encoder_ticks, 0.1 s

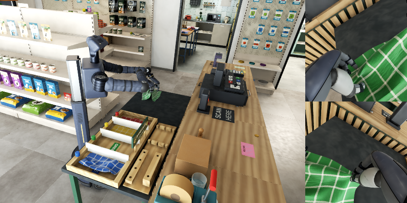R joints 80 2 -89 87 42 -103 123, 560 61 89, 13 13 -98, 78 -63 2, 0, tips 15 42 126, 17 55 127, 7 45 63, -10 43 56, -22 42 51. L joints 57 39 -55 74 80 -59 -11, 645 198 27, -9 -16 -98, -81 59 -2, 25, tips 15 -20 124, 15 -75 126, 6 -44 74, -10 -40 66, -22 -39 60. Torso joints 633. Base. Camera 16 -1577 929, 28 83 -49, 95 -30 5
2960,2075,1038,3041,2531,878,3443,0,15,42,126,17,55,127,7,45,63,-10,43,56,-22,42,51,2701,2494,1419,2888,2957,1382,1925,25,15,-20,124,15,-75,126,6,-44,74,-10,-40,66,-22,-39,60,633,0,0,2048

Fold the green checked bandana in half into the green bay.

2960,2075,1039,3042,2531,878,3443,0,17,69,115,21,27,114,7,44,63,-10,43,56,-21,41,51,2699,2491,1419,2882,2955,1385,1922,25,15,-19,124,16,-75,125,7,-44,74,-11,-40,66,-21,-39,60,633,0,0,2048
